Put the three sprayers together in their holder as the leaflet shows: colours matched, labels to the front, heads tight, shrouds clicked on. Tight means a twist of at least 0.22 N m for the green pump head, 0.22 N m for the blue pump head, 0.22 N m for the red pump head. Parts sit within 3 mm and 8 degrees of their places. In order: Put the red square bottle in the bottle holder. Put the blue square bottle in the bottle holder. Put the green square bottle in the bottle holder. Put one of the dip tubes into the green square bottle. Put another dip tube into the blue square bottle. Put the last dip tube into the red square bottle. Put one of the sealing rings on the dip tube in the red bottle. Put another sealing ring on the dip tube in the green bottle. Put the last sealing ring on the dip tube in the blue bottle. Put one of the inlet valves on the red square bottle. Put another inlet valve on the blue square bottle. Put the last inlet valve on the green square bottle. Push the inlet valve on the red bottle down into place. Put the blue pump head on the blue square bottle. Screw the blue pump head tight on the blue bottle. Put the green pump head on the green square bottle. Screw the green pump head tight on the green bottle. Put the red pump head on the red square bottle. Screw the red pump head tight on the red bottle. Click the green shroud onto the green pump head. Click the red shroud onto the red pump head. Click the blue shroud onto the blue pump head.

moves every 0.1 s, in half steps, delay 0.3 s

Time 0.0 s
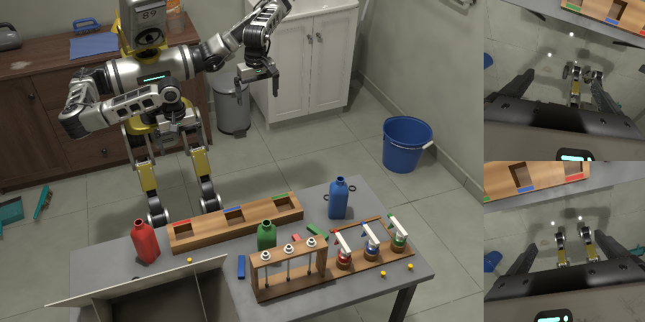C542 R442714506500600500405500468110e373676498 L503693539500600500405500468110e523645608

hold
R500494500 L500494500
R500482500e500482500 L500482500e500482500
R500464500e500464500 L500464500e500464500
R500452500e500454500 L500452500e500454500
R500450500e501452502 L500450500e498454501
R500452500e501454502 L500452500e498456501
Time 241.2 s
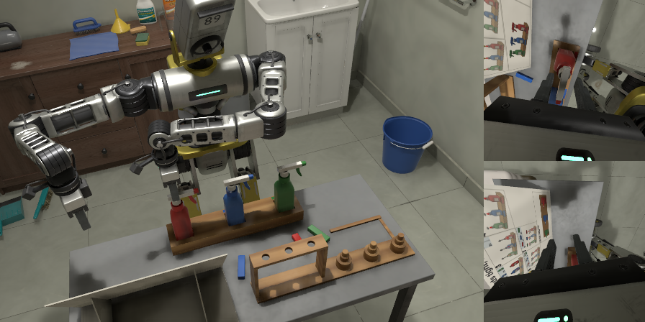C542 R387708429501600500448500586034e344672484 L441717464500600500470500595040e512667478

L604538465500442500500
L607544466500442500500
L606548469500442500500
L606548473500442500500
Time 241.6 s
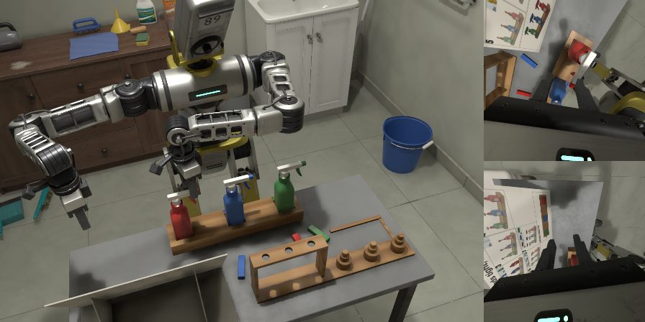C542 R387707429501600500448500586034e344672484 L458717458500600500441500581044e528666478

L609546479501442497500e578518530
L610546485502442499500e579516536
L610548492500440500500e576520543
L610548501500440500504e578520551
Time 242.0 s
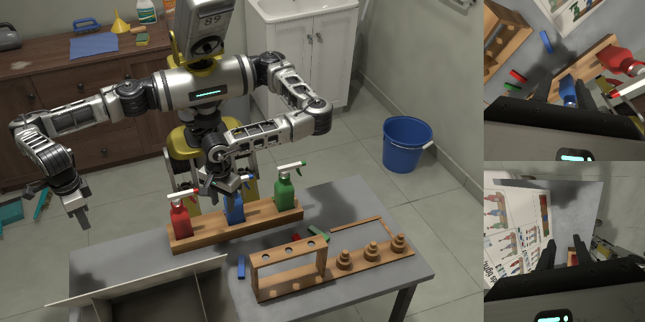C542 R387707429501600500448500586034e344672484 L481727452500600500412500548044e546671484

L609546511499440498500
L608548518500442500500
L607546524500442500500
L608546530500442500500
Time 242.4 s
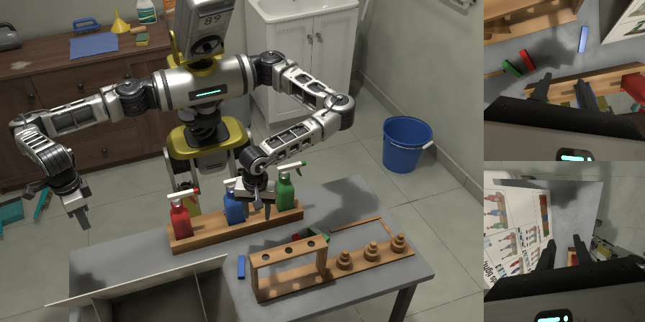C542 R387708429501600500448500586034e344673484 L505737452500600500400500505048e563676494

L605546533500442500500
L603546534500444500500e548512574
L595548532500448500500e536510565
L583548527500456500500e525512554
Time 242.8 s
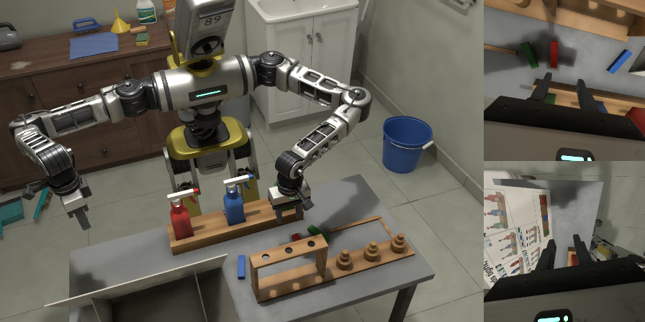C542 R387707429501600500448500586034e344673484 L528747457500600500407500463048e577680510

L558554518501470497500e514516533
L533556509501482497500e504520516
L514544504500492500500e499516503
L503528501
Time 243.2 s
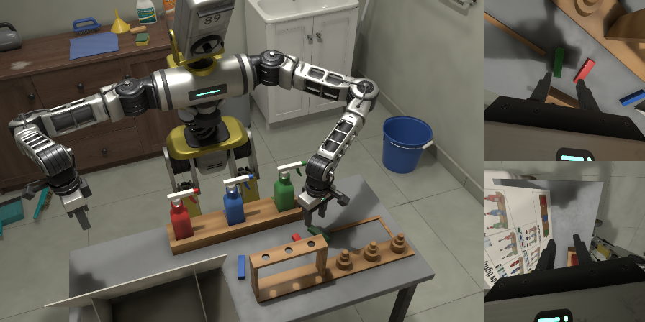C542 R387707429501600500448500586034e344672484 L545758463500600500424500435048e583683521

L500516500
hold
L500504500
hold
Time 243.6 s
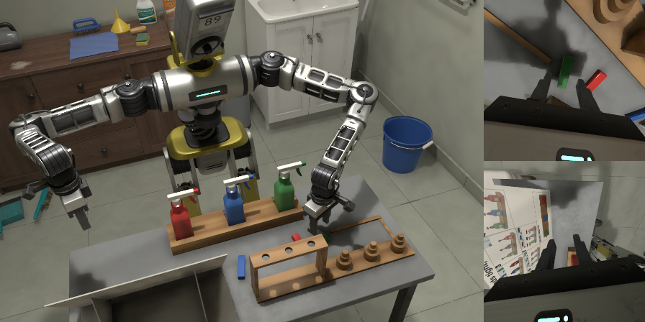C542 R387707429501600500448500586034e344673483 L547765464500600500426500432048e582686522

hold
hold
L498510501
L498522501
L498530501500502500500
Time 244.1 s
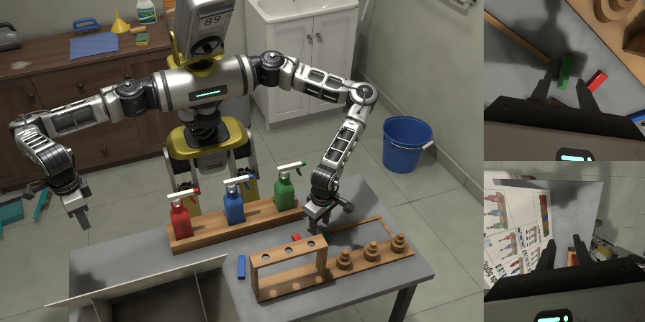C542 R387707429501600500448500586034e344673483 L547766464500600500426500433048e582686522

L499532498
L500528500
L500520500
hold
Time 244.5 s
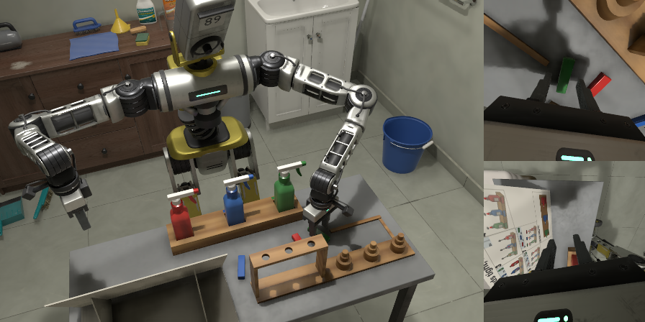C542 R387707429501600500448500586034e344673483 L547771464500600500426500433048e581688521

hold
L500500500
L500500500500500500468
hold
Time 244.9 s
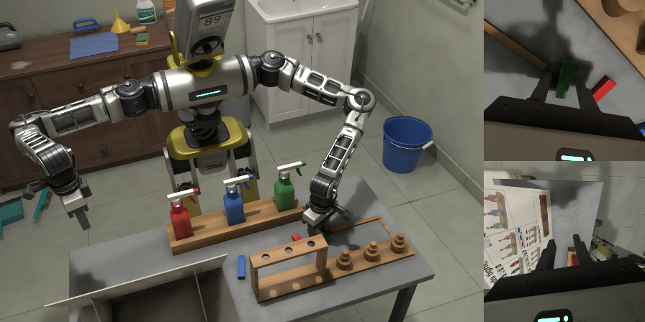C542 R387707429501600500448500586034e344673483 L547774464500600500426500433048e581690520

hold
hold
hold
hold
hold
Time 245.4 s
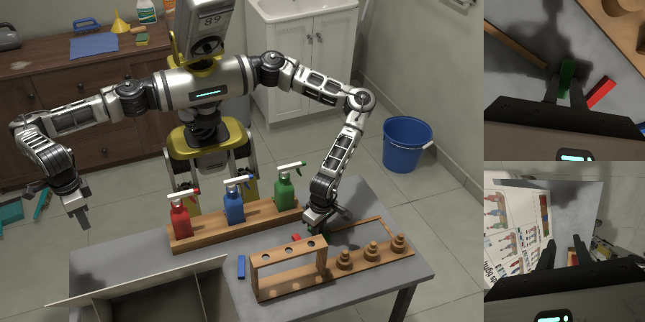C542 R387707429501600500448500586034e344673483 L547774464500600500426500433021e581690520

hold
L500480500
L500456500
L500426500
L500404500
L500386500e513448511
L498378501500502500500
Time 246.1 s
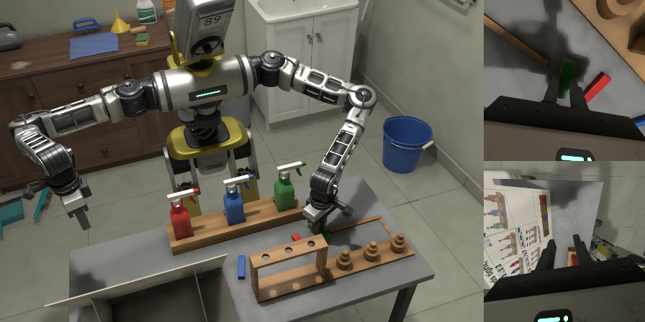C542 R387707429501600500448500586034e344673483 L547762464500600500426500433021e582686522

L492378507502516499500
L484384513502536499500
L474402523502562499500
L465424533501580502500
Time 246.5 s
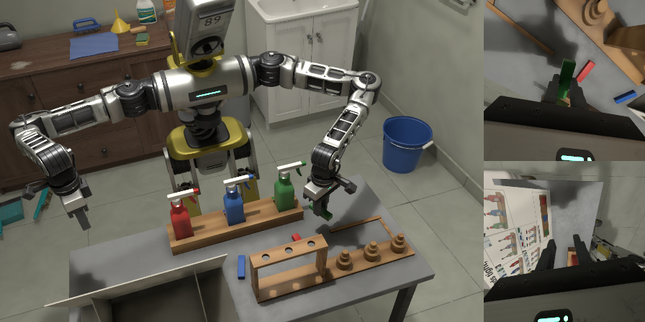C542 R387708429501600500448500586034e344673483 L546740464500600499423500437021e585676525

L460446536501590502500e499474503
L460462536502592499500
L460472536502592499500
L460476536500590500500
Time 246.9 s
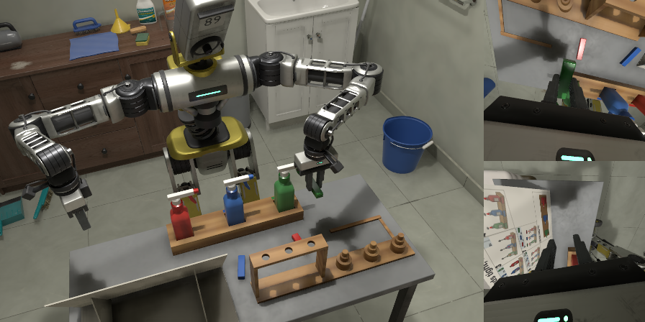C542 R387707429501600500448500586034e344673483 L538721471500600499400500495021e585670526

L460478536500590500500
L460480536501590502500
L462480535501590502500e496488493
L464484534500584500500
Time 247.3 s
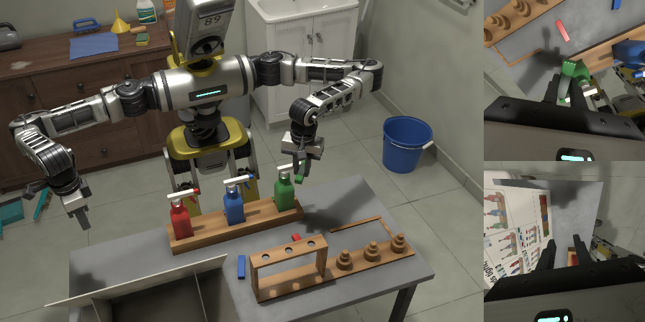C542 R387707429501600500448500586034e344673483 L531717478500600499414501551021e585668526

L470494528500570500500
L477506520500554500500
L486516512500532500500
L494520506500514500500
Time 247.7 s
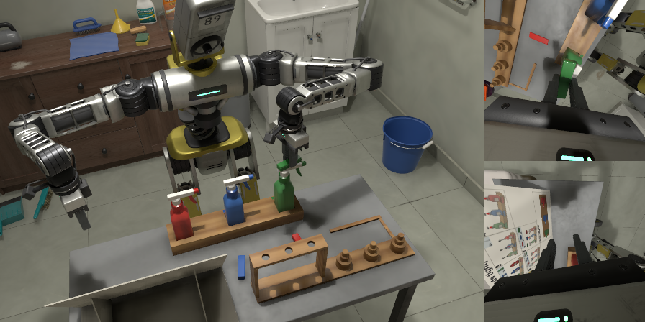C542 R387707429501600500448500586034e344672484 L523713485500600499459501591021e584666524

L496516502
L500510500
hold
hold
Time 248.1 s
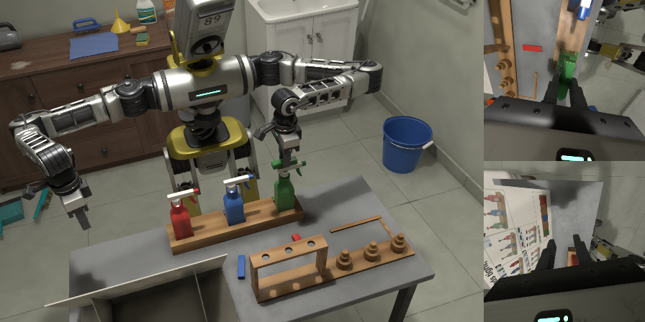C542 R387707429501600500448500586034e344672484 L521717487500600500473500596021e584668523

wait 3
L504506507
L509510513
L509514511
L505514504
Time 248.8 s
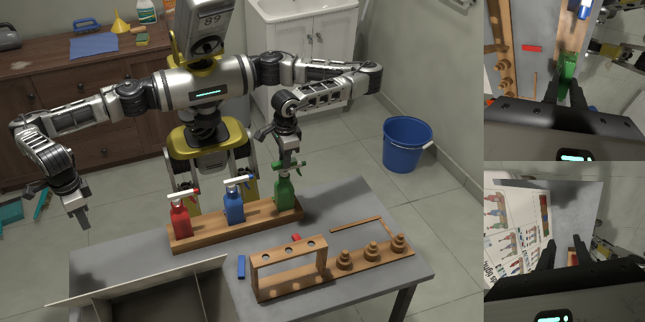C542 R387707429501600500448500586034e344672484 L522717487500600499473501596021e584669524

L503514501
L504514500
L505514502
L503512501
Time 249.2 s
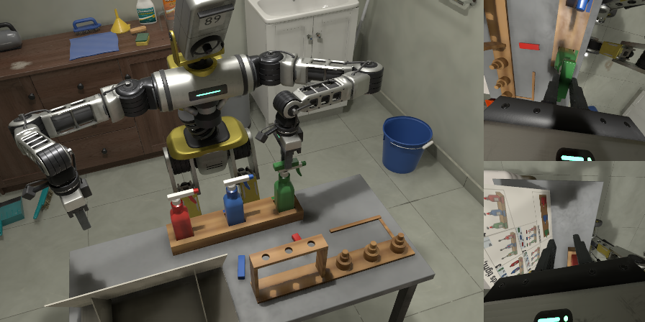C542 R387707429501600500448500586034e344672484 L523720489500600499473500596021e585670526

L500508500
hold
hold
hold
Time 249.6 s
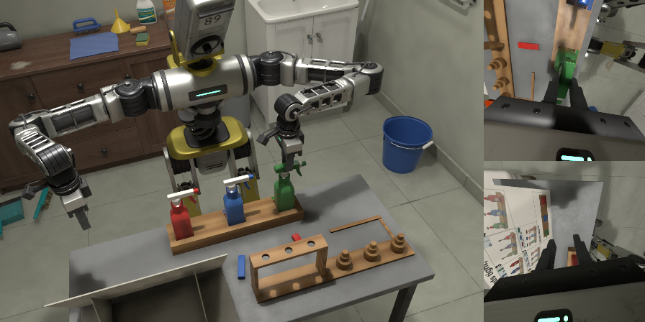C542 R387707429501600500448500586034e344672484 L524722489499600499473501596021e586671527

L500500500
hold
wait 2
L500500500500500500523
hold
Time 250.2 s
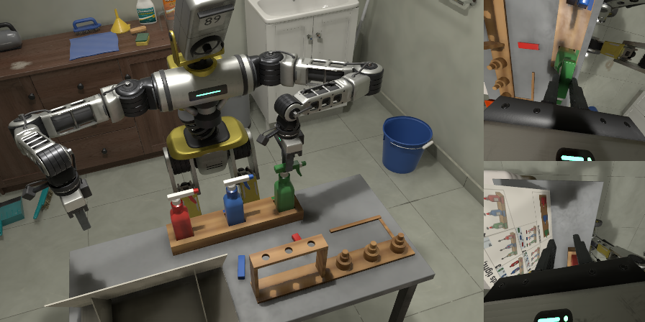C542 R387708429501600500448500586034e344672484 L524722489500600499473500596021e586671526

hold
hold
L500496500
L500482500
L502468495500492500500
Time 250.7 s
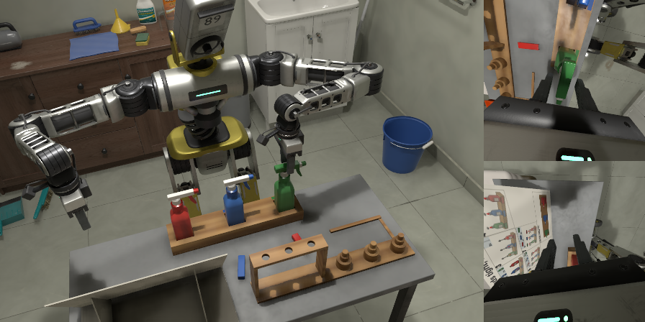C542 R387707429501600500448500586034e344672484 L524722489500600499473500596044e586671526

L505460484500474500500
L508464468502454499504
L511486453503436501500
L512504443501422502500
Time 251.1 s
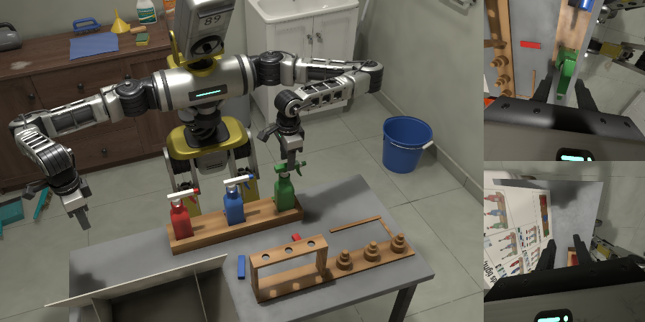C542 R387707429501600500448500586034e344672484 L524715487500600500461500592044e585669526

L514514442500416500500
L513516440500416500500e488498475
L513518440500416500500e489496476
L515522439499416498500
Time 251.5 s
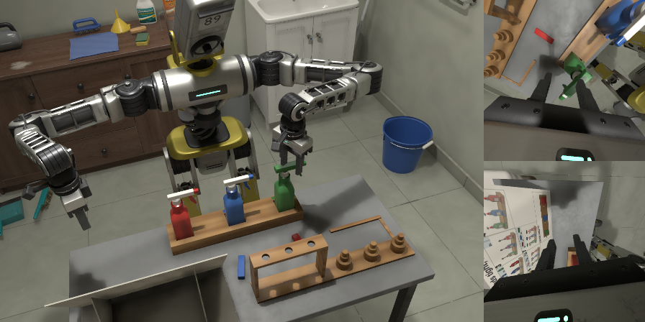C542 R387707429501600500448500586034e344672484 L527716475499600501417499556048e583668521

L515530439500416500500
L514546442500420500500
L513568449500426500500
L509588458499440498500
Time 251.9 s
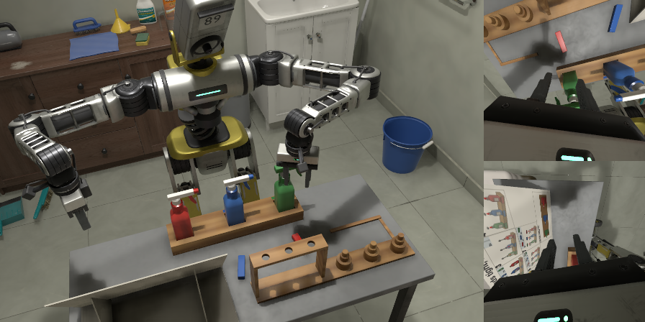C542 R387707429501600500448500586034e344672484 L529721463499600501400499504048e580669515

L507604476499464498500
L503612489498484501500e491544491
L499612498e494540497
L498600501
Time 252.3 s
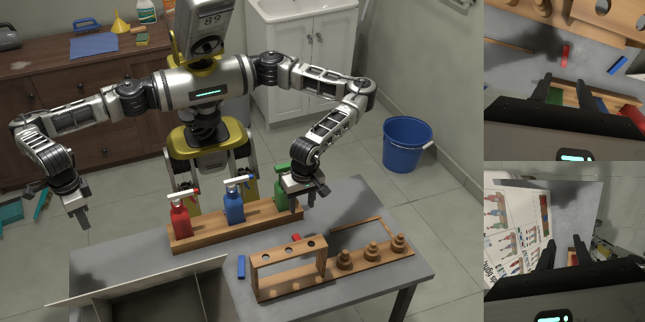C542 R387708429501600500448500586034e344672484 L532741454500600501408500461048e577677510

L498582501
L500560500
L500538500
L500522500
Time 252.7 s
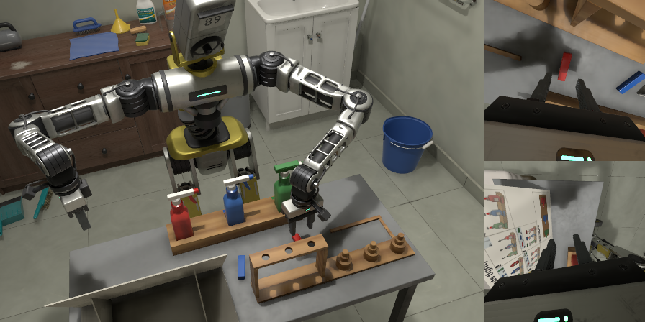C542 R387707429501600500448500586034e344673483 L531760454499600501408499460048e575686509

L500512500
L501508502
hold
L500500500
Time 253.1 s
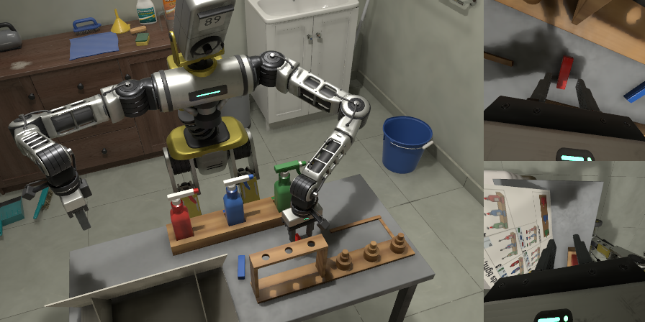C542 R387707429501600500448500586034e344673483 L532766454499600500408499460048e574689509

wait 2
L500510500
L499520498500502500500
L500530500
L500532500
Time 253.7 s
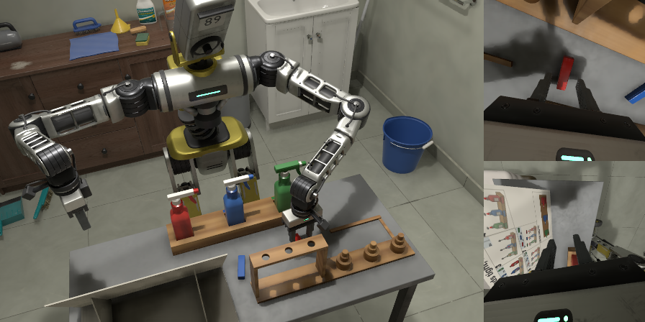C542 R387707429501600500448500586034e344673483 L532767454499600500408499460048e574689509

L500526500
L499516498
L500508500
hold
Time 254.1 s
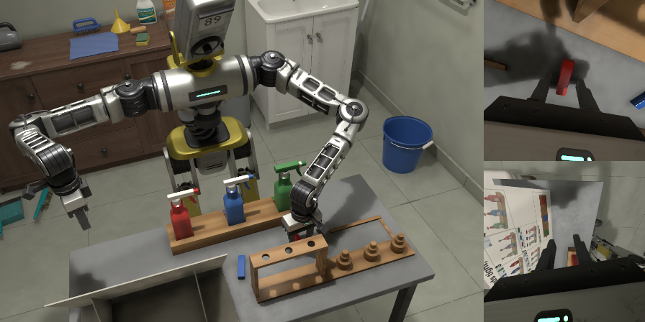C542 R387707429501600500448500586034e344673483 L532772454499600500408499461048e573692508

hold
L500500500500500500469
hold
hold
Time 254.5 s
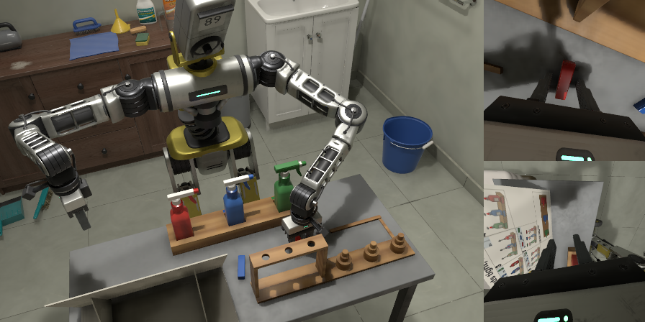C542 R387707429501600500448500586034e344673483 L532774454499600500408499461048e572693508

hold
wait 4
L495482498500502500500
L486464496500506500500
L461454487500520500500
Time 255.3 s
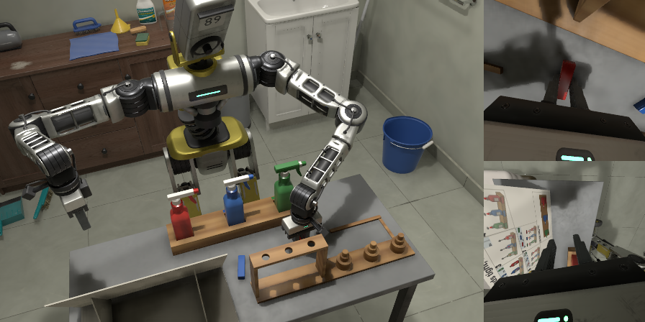C542 R387707429501600500448500586034e344673483 L532774454499600500408499461021e572693508

L433452482500536500500e472474458
L410444474499546498500
L399438471499550498500
L396436473500554500500
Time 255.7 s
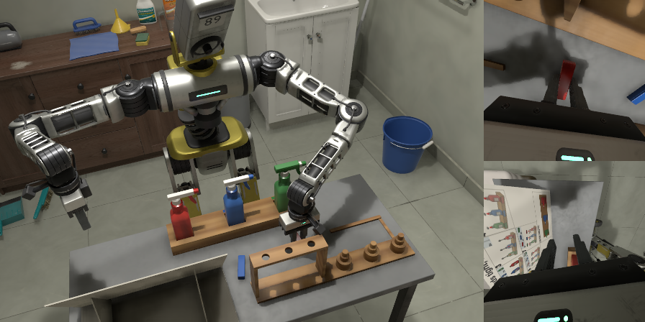C542 R387707429501600500448500586034e344672483 L526766452499600500404499471021e570689503

L395436476500554500500
L395436483500554500500
L394434490500556500500e428466453
L394432499500556500500e427462458
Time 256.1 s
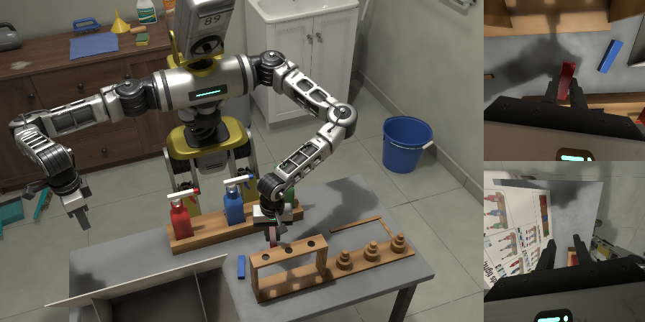C542 R387708429501600500448500586034e344672484 L504753447500600500400500509021e557684491

L394432510498556501500
L395434521498556501500
L397434529500554500500
L399436537500554500500
